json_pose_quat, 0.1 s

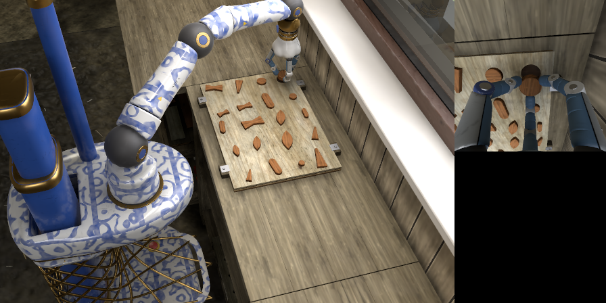R 601 297 853, 0 0 -100, 83 -56 0, 33, tips 0 -25 146, 22 12 146, -21 12 146. Base. Camera 92 -927 1943, 17 64 -75, 97 -25 0
{"arm": {"position": [0.601, 0.297, 0.853], "rotation": [0.000, 0.883, 0.470, -0.002], "gripper": 0.033, "thumb": [0.000, -0.025, 0.146], "index": [0.022, 0.012, 0.146], "middle": [-0.021, 0.012, 0.146]}, "base": [0.000, 0.000, 0.000]}

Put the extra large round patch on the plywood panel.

{"arm": {"position": [0.603, 0.306, 0.845], "rotation": [-0.005, 0.883, 0.470, -0.002], "gripper": 0.019, "thumb": [0.000, -0.015, 0.142], "index": [0.009, 0.005, 0.140], "middle": [-0.007, 0.004, 0.139]}}
